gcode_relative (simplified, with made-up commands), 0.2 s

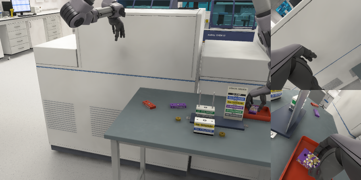R 253 -414 38, 0 0 -100, 26 97 0, 29, tips 15 25 124, 22 70 126, 5 69 125, -13 68 121, -31 63 109. L 397 395 359, 0 0 -100, -100 0 0, 96, tips 15 12 123, 26 -105 124, 5 -106 125, -16 -106 122, -40 -102 103. Base. Camera -1034 -119 628, 89 26 -38, 27 -96 -1

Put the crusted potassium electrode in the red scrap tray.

T1 G91 G1 X-0.7 Y0.3 Z-11.7 A-0.1 B0.0 C-0.2 S14.3
